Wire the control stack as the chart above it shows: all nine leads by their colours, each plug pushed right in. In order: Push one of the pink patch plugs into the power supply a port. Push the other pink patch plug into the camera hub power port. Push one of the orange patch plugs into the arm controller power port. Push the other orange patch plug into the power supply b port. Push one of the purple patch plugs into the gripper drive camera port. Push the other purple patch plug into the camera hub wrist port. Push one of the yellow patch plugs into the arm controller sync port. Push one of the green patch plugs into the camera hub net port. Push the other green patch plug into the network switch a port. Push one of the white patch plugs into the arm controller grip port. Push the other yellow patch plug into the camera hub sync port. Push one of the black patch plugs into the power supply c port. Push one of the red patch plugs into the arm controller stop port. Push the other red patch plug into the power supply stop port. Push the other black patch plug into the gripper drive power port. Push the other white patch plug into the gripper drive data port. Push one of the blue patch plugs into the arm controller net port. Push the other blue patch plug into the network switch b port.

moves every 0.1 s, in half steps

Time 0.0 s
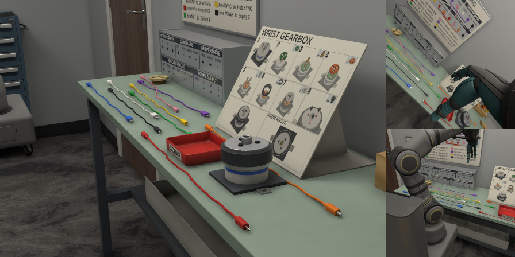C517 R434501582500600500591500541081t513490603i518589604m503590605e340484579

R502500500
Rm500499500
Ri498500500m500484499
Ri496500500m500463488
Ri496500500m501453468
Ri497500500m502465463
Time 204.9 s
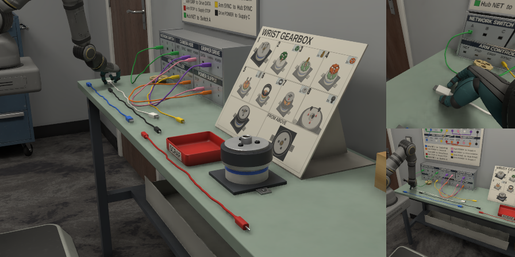C517 R417604744481582554592496539015t514521604i513558605m505537562e390496679

hold
Rt497500500
hold
Rt497501501i499497500
Rt498503500i500495500
Rt498504500i500494500
Rt498505500i501494500
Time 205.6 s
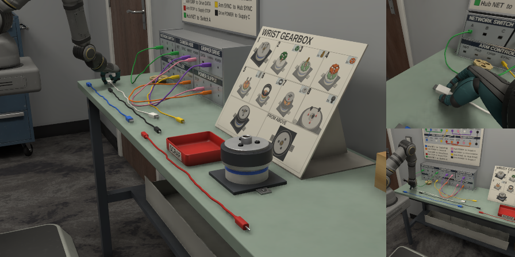C517 R417604743481582554592497539011t515522605i513554606m505537562e390496679

Ri500494500
Rt497505500i500494500
Rt497502499i500498499
Rt499512497i502489496m500500499
Rt500522492i504481491m500500497
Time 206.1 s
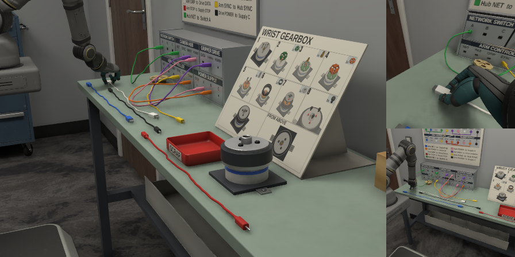C517 R417604743480582554592497539007t515523605i513549605m505537562e390496679

Rt501529488i505476488
R502502501m500500497
R502492501t500527489i505476488m500500497
R502482500
R500466500t500524491i504478490m500500497
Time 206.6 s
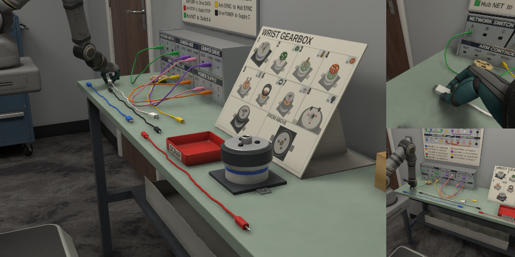C517 R417603744481582554592496538005t515525604i513548605m505537557e390495679

R500456498t499516495i502485494
R500466500t499512497i502489496m500500498
Rm500500498
R502496500t500513496m500500498
hold
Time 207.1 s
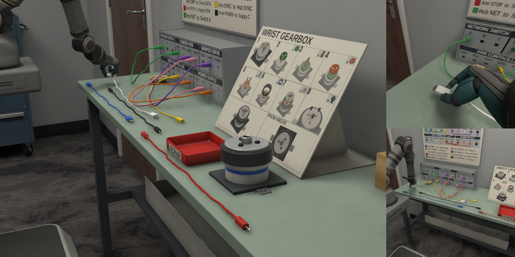C517 R417597744481582554592496538006t514525605i514549605m505537554e386490679

hold
hold
R514476497500514500500
R527452493500530500500
R535434492500542500500e434444534
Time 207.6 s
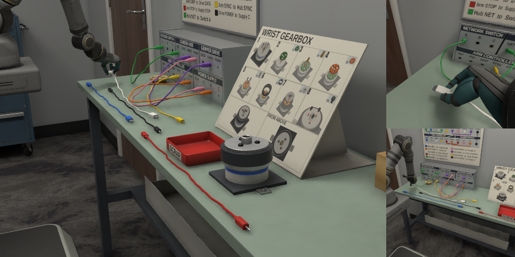C517 R419593743485582555595496531006t514525605i514549606m505537554e382487680

R535438492498544500500e422446554
R534444494498540500500t502514496i502486495m500501499e417456573
R530452495500534500500t502517494i502484493e413468583
R526454496500530500500t503521492i504480491e414480580
R526454496500530500500t502523491i504478490e415488576
